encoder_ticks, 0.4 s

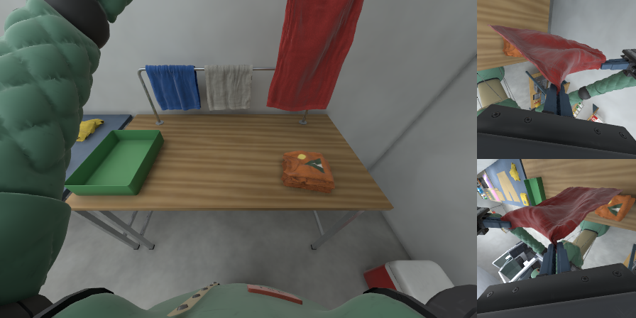R joints 127 48 -101 67 -25 109 28, 778 -364 688, -29 66 -70, 7 -71 -70, 5. L joints 108 14 -67 68 -47 89 59, 778 -148 688, -28 -67 -69, -6 -71 70, 3. Torso joints 650. Base. Head 0 46. Camera 146 -4 609, 69 0 -73, 0 -100 0
3489,2594,901,2814,1764,3285,2370,5,3277,2211,1282,2823,1510,3062,2720,3,650,0,0,2048,2048,2571

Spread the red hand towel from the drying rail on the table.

3489,2594,901,2814,1765,3285,2372,4,3277,2211,1282,2823,1511,3061,2721,3,650,0,0,2048,2048,2571
